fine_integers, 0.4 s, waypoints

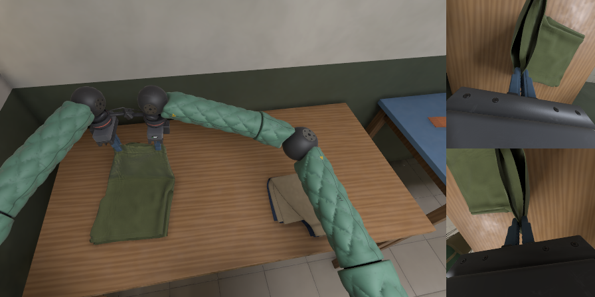R 812 179 219, -2 11 -99, 97 -22 -4, 7. L 845 313 226, -6 -10 -99, -97 22 3, 4. Base. Camera 232 161 913, 56 -23 -79, -34 -94 3
81212,17862,21921,-23834,-18984,-819,693,84509,31284,22569,18950,-23745,607,393,0,0,0

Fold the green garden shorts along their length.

78541,18569,23208,-24090,-19123,-1266,780,81701,31961,23903,19119,-23950,1119,0,-3,3,4
